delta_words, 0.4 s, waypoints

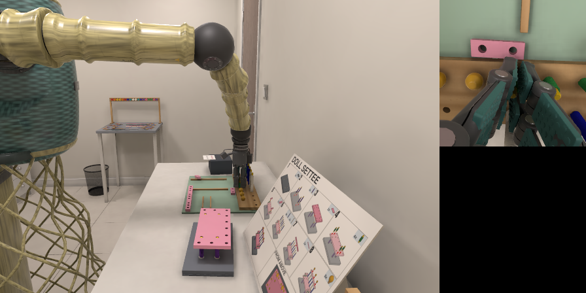R 87 450 1138, 0 100 0, 22 0 97, 4. Base. Camera 493, 0 25 97, 100 0 0

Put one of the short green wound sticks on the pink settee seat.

R up 18 near 3 ccw 1 close 3 B500500500
